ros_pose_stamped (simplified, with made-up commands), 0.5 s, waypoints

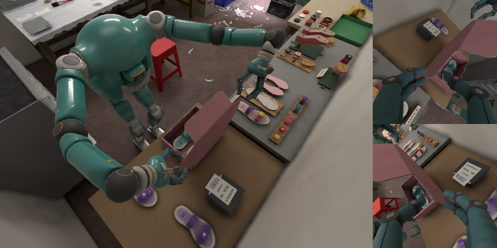R 668 -204 1052, 9 69 -72, 79 -49 -37, 35, tips 0 -26 146, 12 25 147, -12 25 147. L 658 213 1053, 11 -68 -72, -75 -53 38, 35, tips 0 27 146, 12 -25 146, -12 -25 147. Base. Camera 803 -327 1627, -34 38 -86, 73 68 1
right_pose: {position: {x: 0.6684, y: -0.2043, z: 1.0516}, orientation: {x: -0.839, y: -0.394, z: -0.202, w: 0.316}}
right_gripper: {position: 0.0346}
right_thumb: {thumb_x: 0.0000, thumb_y: -0.0265, thumb_z: 0.1456}
right_index: {index_x: 0.0115, index_y: 0.0252, index_z: 0.1468}
right_middle: {middle_x: -0.0115, middle_y: 0.0253, middle_z: 0.1465}
left_pose: {position: {x: 0.6579, y: 0.2127, z: 1.0531}, orientation: {x: 0.852, y: -0.369, z: 0.201, w: 0.312}}
left_gripper: {position: 0.0345}
left_thumb: {thumb_x: 0.0000, thumb_y: 0.0265, thumb_z: 0.1457}
left_index: {index_x: 0.0115, index_y: -0.0250, index_z: 0.1463}
left_middle: {middle_x: -0.0115, middle_y: -0.0252, middle_z: 0.1466}
base: {forward: 0.0000, left: 0.0000, turn_left: 0.000}

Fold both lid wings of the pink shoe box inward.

right_pose: {position: {x: 0.6677, y: -0.1787, z: 1.0217}, orientation: {x: -0.875, y: -0.330, z: -0.178, w: 0.305}}
right_gripper: {position: 0.0348}
right_thumb: {thumb_x: 0.0000, thumb_y: -0.0266, thumb_z: 0.1456}
right_index: {index_x: 0.0115, index_y: 0.0252, index_z: 0.1467}
right_middle: {middle_x: -0.0115, middle_y: 0.0254, middle_z: 0.1465}
left_pose: {position: {x: 0.6565, y: 0.1797, z: 1.0236}, orientation: {x: 0.889, y: -0.298, z: 0.184, w: 0.296}}
left_gripper: {position: 0.0347}
left_thumb: {thumb_x: 0.0000, thumb_y: 0.0273, thumb_z: 0.1451}
left_index: {index_x: 0.0115, index_y: -0.0251, index_z: 0.1462}
left_middle: {middle_x: -0.0115, middle_y: -0.0253, middle_z: 0.1465}
base: {forward: 0.0000, left: 0.0001, turn_left: 0.000}
